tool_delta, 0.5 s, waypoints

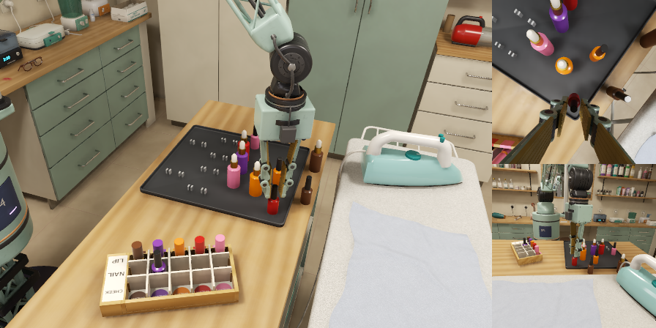R 101 641 802, -1 100 0, 99 1 15, 27. Camera 729, 2 58 81, 100 -4 0

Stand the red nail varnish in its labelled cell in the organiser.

R500500506500500499483
